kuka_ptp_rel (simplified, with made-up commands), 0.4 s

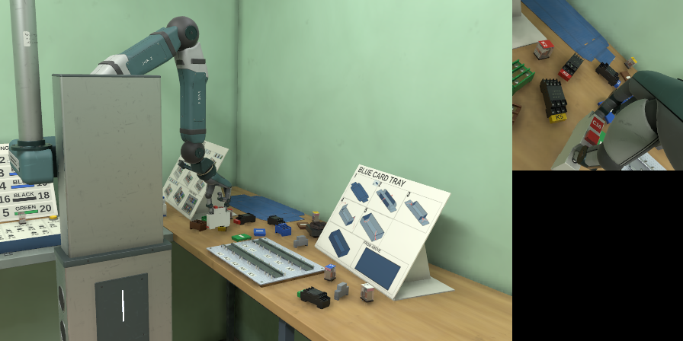R joints 81 51 130 -37 6, 148 -428 99, 6 1 -100, 7 -100 0, 25, tips 15 18 124, 15 72 125, 7 44 66. Torso joints 792. Base. Camera -1361 363 556, 83 -52 -19, -52 -85 2

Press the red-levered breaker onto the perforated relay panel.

PTP_REL {A1 2.98, A2 0.41, A3 -9.41, A4 8.91, A5 -0.16}
GRIP(10.4)
SET_middle({middle_x 0.0, middle_y 1.0, middle_z -1.7})
